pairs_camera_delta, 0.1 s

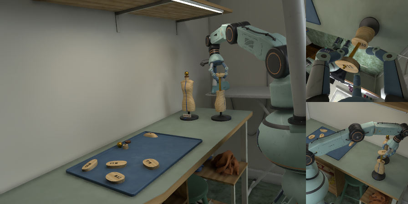R 408 -152 1465, 10 96 -24, 86 4 50, 50, tips 0 -33 147, 29 17 147, -28 16 147. Base. Camera 419, -9 -98 -19

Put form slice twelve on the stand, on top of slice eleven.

position x=+2 y=+1 z=-2 rotation rx=+0.3 ry=+5.7 rz=+1.2 grip=-6 thumb thumb_x=+0 thumb_y=+3 thumb_z=-1 index index_x=-2 index_y=-1 index_z=-1 middle middle_x=+1 middle_y=-1 middle_z=-1 | base forward=+0 left=+0 turn_left=+0.0
